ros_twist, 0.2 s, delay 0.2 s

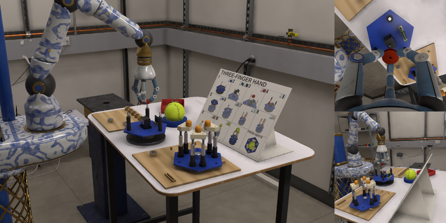R 461 -79 177, -1 0 -100, 49 -87 0, 34, tips 0 -24 146, 22 12 146, -22 13 146. Base. Camera -172 -1566 650, 42 85 -31, 89 -45 -1

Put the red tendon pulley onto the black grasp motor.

twist: {linear: {x: 0.001, y: -0.002, z: -0.114}, angular: {x: 0.03, y: 0.01, z: 0.00}}
gripper: {position: 0.019}
thumb: {thumb_x: 0.000, thumb_y: 0.000, thumb_z: 0.000}
index: {index_x: 0.000, index_y: 0.000, index_z: 0.000}
middle: {middle_x: 0.000, middle_y: 0.000, middle_z: 0.000}
cmd_vel: {linear: {x: 0.000, y: 0.000}, angular: {z: 0.00}}
